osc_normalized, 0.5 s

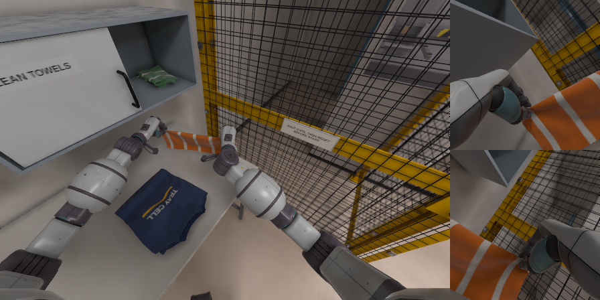R 752 -23 201, 68 -12 -72, 71 -12 69, 0, tips 21 44 154, 30 63 155, 6 63 155. L 819 341 203, 68 -11 -72, -71 12 -69, 0, tips 22 -44 154, 30 -63 155, 5 -61 154. Base. Head 0 46. Camera 117 -1 763, 69 0 -72, 0 -100 0

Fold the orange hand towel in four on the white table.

[0.000, 0.000, 0.000, 0.000, 0.000, 0.000, 1.00, 0.000, 0.000, 0.000, 0.000, 0.000, 0.000, 0.000, 0.000, 0.000, 0.000, 0.000, 0.000, 0.000, 0.000, 0.000, 1.00, 0.000, 0.000, 0.000, 0.000, 0.000, 0.000, 0.000, 0.000, 0.000, -0.169, 0.118, -0.251, 0.000, 0.000]
